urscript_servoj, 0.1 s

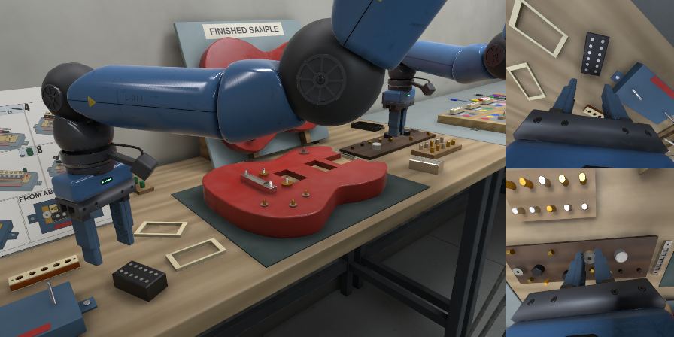R joints 29 17 79 0 -96 -25, 484 -442 54, 0 0 -100, 7 100 0, 20. L joints 24 24 68 0 -93 -9, 541 416 60, 0 0 -100, -24 97 0, 48. Torso joints 805. Base. Camera 58 587 340, 67 -66 -35, -72 -70 -5
servoj([0.5095, 0.3006, 1.3707, -0.0023, -1.6676, -0.4405]) # right
rq_move(200) # right
servoj([0.4114, 0.4269, 1.1951, 0.0005, -1.6236, -0.1655]) # left
rq_move(125) # left
set_torso([0.805])
set_base([0.000, 0.000, 0.0000])

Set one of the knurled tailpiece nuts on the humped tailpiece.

servoj([0.4644, 0.2777, 1.5088, 0.0043, -1.7888, -0.6299]) # right
rq_move(224) # right
servoj([0.4120, 0.4278, 1.1931, 0.0009, -1.6227, -0.1661]) # left
